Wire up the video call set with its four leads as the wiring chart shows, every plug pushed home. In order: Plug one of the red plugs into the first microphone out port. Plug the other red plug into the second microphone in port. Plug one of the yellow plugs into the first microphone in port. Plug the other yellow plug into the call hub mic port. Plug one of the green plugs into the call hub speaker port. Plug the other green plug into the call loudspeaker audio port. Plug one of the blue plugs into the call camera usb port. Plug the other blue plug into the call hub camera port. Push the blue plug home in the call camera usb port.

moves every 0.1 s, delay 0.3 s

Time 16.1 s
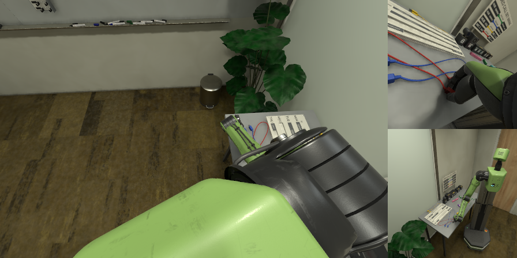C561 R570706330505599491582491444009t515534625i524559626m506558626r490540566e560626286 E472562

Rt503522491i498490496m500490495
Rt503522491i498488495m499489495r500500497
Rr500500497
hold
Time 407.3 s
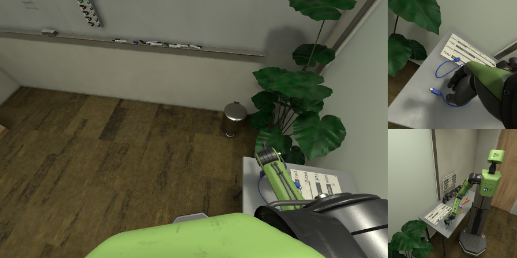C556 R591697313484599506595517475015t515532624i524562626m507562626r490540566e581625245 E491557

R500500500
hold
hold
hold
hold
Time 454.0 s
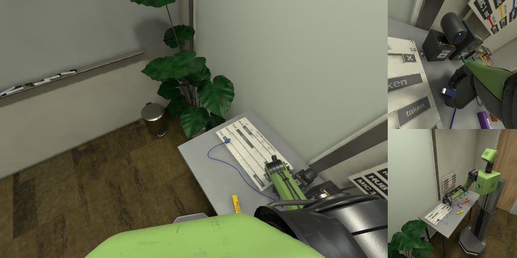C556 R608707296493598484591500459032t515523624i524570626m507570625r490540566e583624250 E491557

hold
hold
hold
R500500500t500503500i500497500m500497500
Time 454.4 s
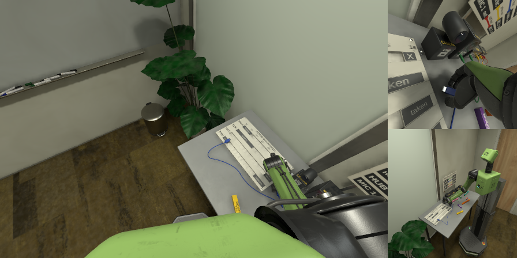C556 R607707296492598481590499457032t515523624i524570626m507570625r490540566e582624251 E491557

Ri500497499m499498499
R500500499i500497500m500498500
Rt500503500i499497500m500498500
Rt500508498i499495499m500496499r500501498
Rt499500500i500501500m499500500r500500501
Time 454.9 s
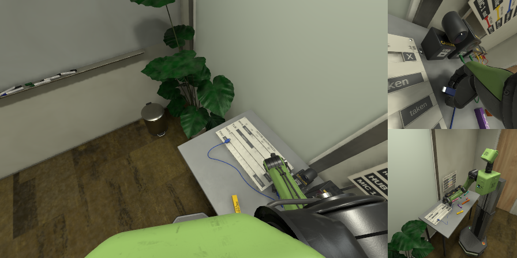C556 R607707296492598481590499457027t515526624i524568625m506568625r490540566e582624251 E491557

Ri500502500m500501500r500500501
Rm500502501
Ri500501500
Rt500501500i500499500m500499500
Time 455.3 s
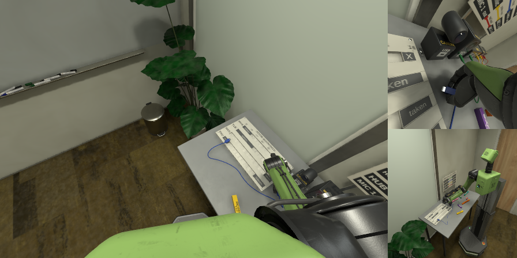C556 R607707296492598481590499457021t515530623i523565625m506566625r490540565e582624251 E491557

Rt500504500i500495500m500495500
hold
Rt500504500i500495500m500495500
Rt500503500i500495500m500495500
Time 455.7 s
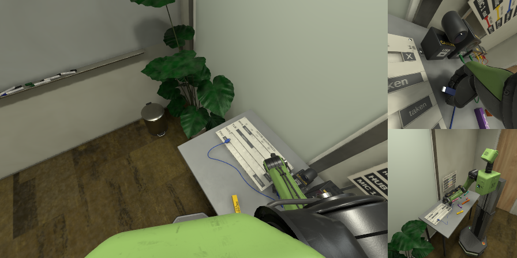C556 R607707296492598481590499457024t515527624i523567625m506567625r490540566e582624251 E491557

Rt500499500i500495500m500499500
Ri500495500
Rt501506498i500498499m500496498r500500499
Rt502517495i499495497m500492496r500500497
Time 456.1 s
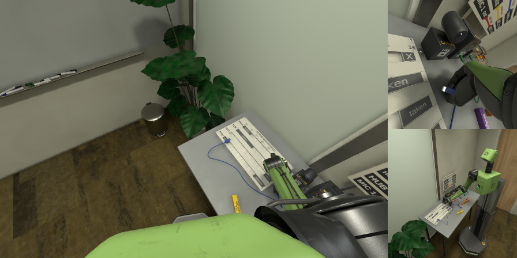C556 R607707296492598481590499457016t515531624i523560626m506562626r490540566e582624251 E491557

Rt503525491i498492496m499488495
Rt502524492i498490496r500500497
Rt502522492i498489496r500500497
hold
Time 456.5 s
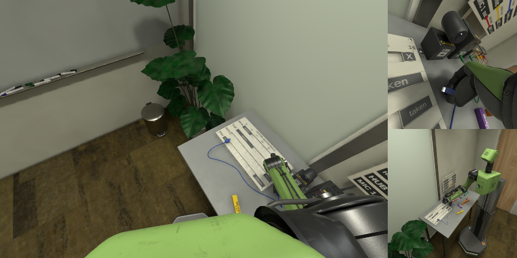C556 R607707296492598481590499457013t515532624i524559625m507560625r490540564e582624251 E491557

Rr500500497
Rr500500497
hold
R500497500r500501497
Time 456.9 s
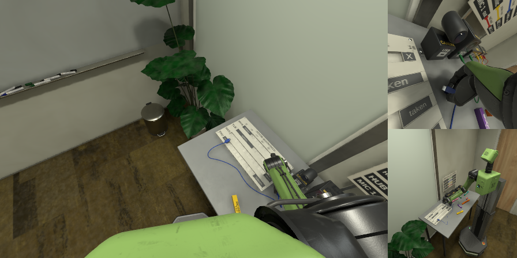C556 R607707296492598481590499457012t515533624i523560625m506560625r490540561e582624251 E491557

R499492500500500499500
R499484500500499498500
R499478500499499498500t501521492r500501499
R500479499499499498500
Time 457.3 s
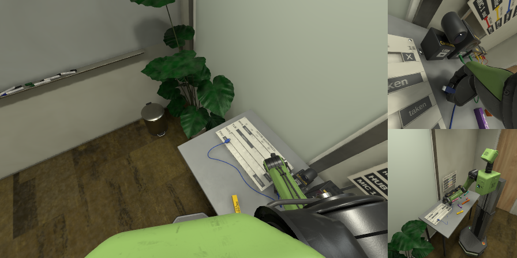C556 R607705296493598481590498457012t515533624i523560625m506560625r490541557e583624250 E491557

R500483500499500498500
R500490500
hold
R499500500500500500500
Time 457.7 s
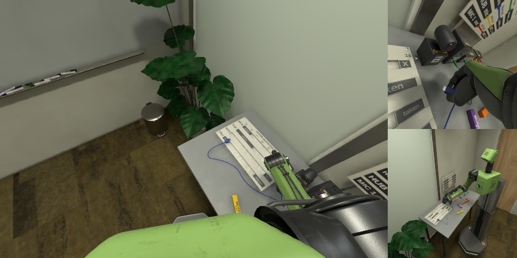C556 R607697296497598480591494458012t515533624i523560625m506560625r490542556e586623248 E491557

hold
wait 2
R493497509500506499500
R485495519501513499500
R480496526502515499500
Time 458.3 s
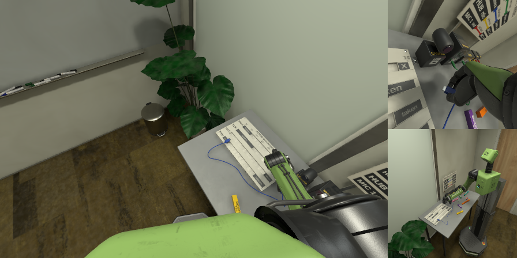C556 R607696296497598480591494458012t515533624i523560625m506560625r490542556e586623248 E491557

R478499528502515499500
R477501529503516499500
R479502527503515499500
R485501519502510499500
